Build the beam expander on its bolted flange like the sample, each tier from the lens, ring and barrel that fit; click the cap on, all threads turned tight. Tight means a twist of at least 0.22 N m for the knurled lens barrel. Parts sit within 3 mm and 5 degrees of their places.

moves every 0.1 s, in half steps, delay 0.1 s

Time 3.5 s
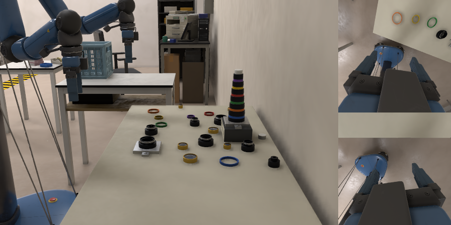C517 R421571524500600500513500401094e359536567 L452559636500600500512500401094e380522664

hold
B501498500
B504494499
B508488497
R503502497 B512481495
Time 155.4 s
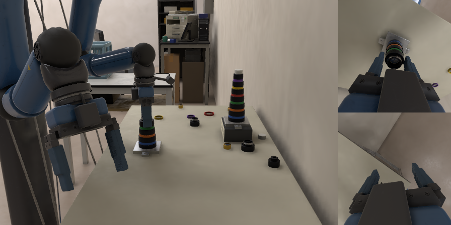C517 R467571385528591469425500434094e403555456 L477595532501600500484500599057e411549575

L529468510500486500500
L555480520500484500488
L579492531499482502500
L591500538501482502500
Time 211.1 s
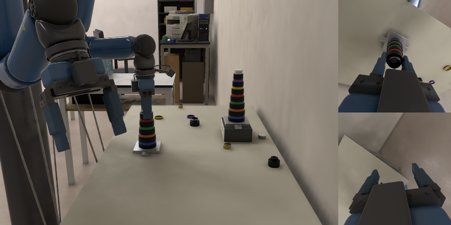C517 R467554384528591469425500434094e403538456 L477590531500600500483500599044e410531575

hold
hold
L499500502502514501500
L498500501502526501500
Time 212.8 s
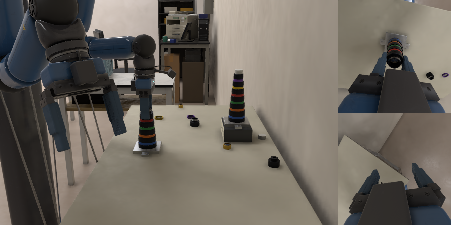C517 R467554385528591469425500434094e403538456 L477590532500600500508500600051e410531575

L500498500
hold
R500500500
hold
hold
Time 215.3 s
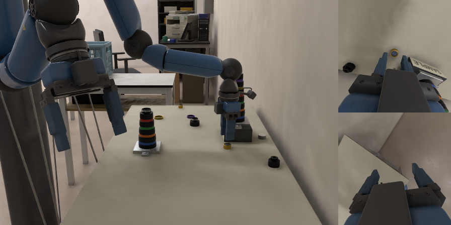C517 R467554385528591469425500434094e403538456 L546611531499600500481500598040e471532549

hold
hold
hold
hold
L499512502
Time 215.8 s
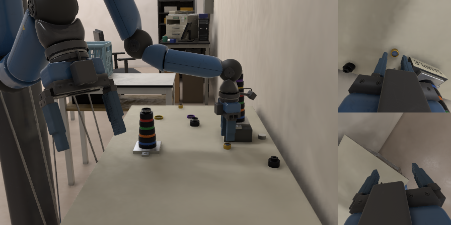C517 R467554385528591469425500434094e403538456 L547611531500600500481500598040e471532549

L499524502
L500528500
L500526500
L500520500
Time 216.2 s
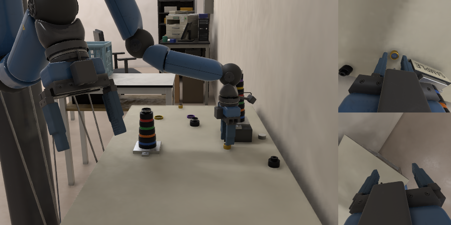C517 R467554385528591469425500434094e403538456 L547616531500600500481500598040e473531548

L500514500
hold
hold
L500500500500500500477
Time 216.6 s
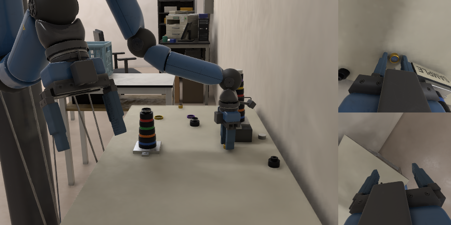C517 R467554385528591469425500434094e403538456 L547618531500600500481500598040e474531548

hold
hold
L500498500
hold
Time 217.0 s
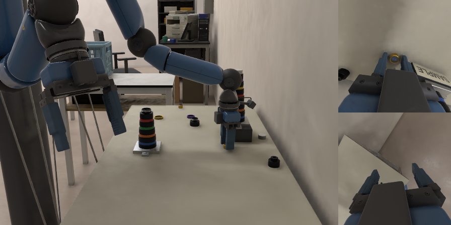C517 R467554385528591469425500434094e403538456 L547618531500600500481500598034e474530548

hold
hold
hold
L496484501498492499490
L487466501498482499500
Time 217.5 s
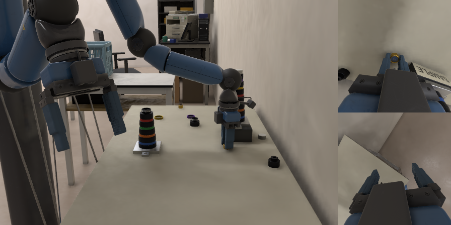C517 R467554385528591469425500434094e403538456 L546618531500600500481500598025e473531548

L465454499500472500500
L445448498502466501500
L428446500500464500500
L418446499500462500500
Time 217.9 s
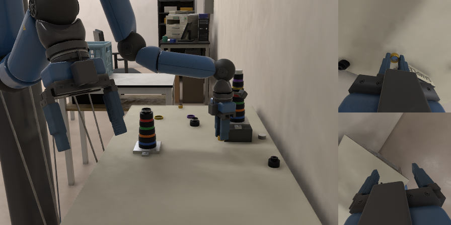C517 R467554385528591469425500434094e403538456 L538607531501600500459500591025e458536551

L413448500499462502500
L413448500499462502500
L411448500499462502500
L411448500499462502500
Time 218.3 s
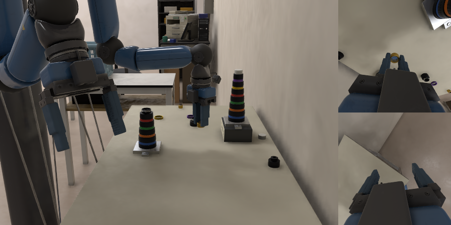C517 R467554385528591469425500434094e403538456 L519595531501600500435501576025e440538556

L411448500499462502500
L411450500501462502500
L409456499501462502500
L407462500499464502500
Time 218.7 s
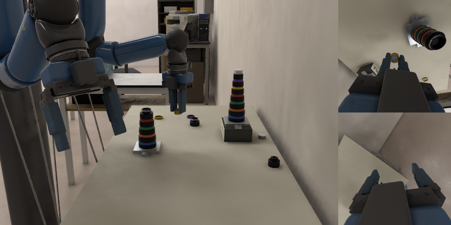C517 R467554385528591469425500434094e403538456 L499584531501600500416501554025e424536563

L413476500499468502500
L423492501499472502500
L442502499499482502500
L463508499
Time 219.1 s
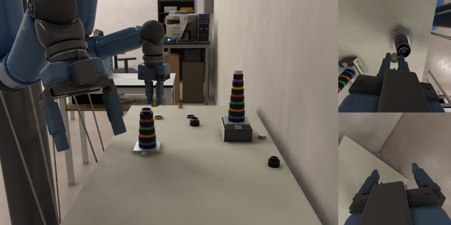C517 R466554385528591469425500434094e403538456 L481580532500600500406500533025e412532573

L482506499
hold
L498500499
hold
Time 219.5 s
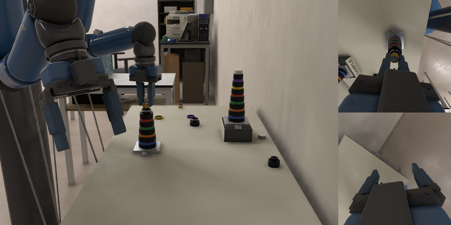C517 R467554385528591469425500434094e403538456 L478581532500600500405500532025e411531575

hold
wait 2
L500504500
L500508500
L500508500
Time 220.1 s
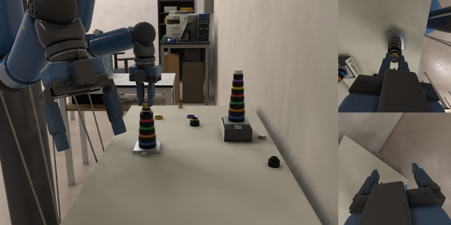C517 R467554385528591469425500434094e403538456 L477581532500600500405500532025e411531575

L500508500
L498506499
L498504499
L500504500
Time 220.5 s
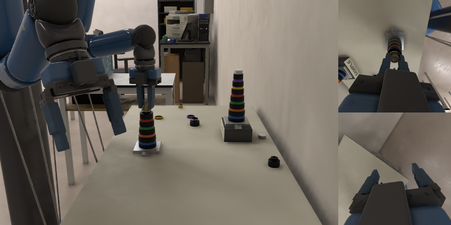C517 R467554385528591469425500434094e403538456 L477583531500600500405500532025e411531575

hold
hold
L500500500500500500510
L500500500500500500508
hold
